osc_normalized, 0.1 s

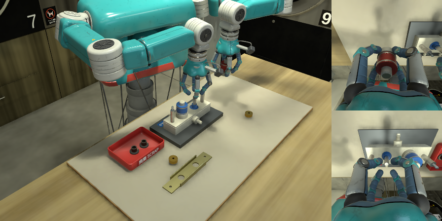R 394 15 908, 0 0 -100, -50 -87 0, 28, tips 0 -21 123, 21 0 123, 0 21 123, -21 0 124. L 358 178 927, 0 1 -100, 87 -49 0, 35, tips 0 24 123, 24 0 123, 0 -25 124, -25 0 123. Base. Camera 1110 -539 1477, -69 42 -58, 52 85 -1

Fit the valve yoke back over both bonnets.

[0.057, -0.045, 0.027, 0.000, 0.000, 0.000, -0.03, 0.000, -0.048, 0.000, 0.046, 0.000, 0.000, 0.000, 0.047, 0.000, -0.045, 0.000, 0.000, 0.010, -0.040, 0.004, 0.000, 0.000, 0.000, 0.68, 0.000, 0.000, 0.000, 0.000, 0.000, 0.000, 0.000, 0.000, 0.000, 0.000, 0.000, 0.000, 0.000, 0.000, 0.000]
